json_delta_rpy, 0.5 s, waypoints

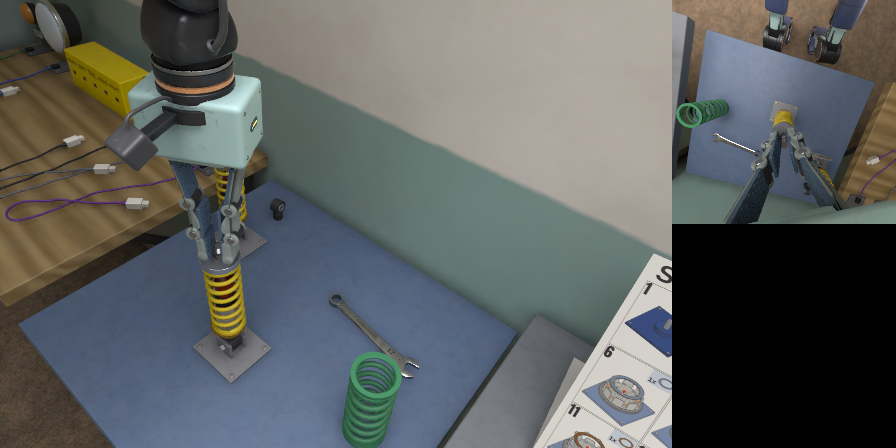R 455 -30 204, 0 1 -100, -44 90 1, 13. Base. Camera 214 -333 569, 63 40 -66, 58 -81 6

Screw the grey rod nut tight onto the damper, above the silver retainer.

{"arm": {"position": {"x": 0.2, "y": 0.1, "z": 1.1}, "rotation": {"roll": 0.0, "pitch": -0.1, "yaw": -0.5}, "grip": 0.17}, "base": {"forward": -0.2, "left": 0.0, "turn_left": 0.0}}
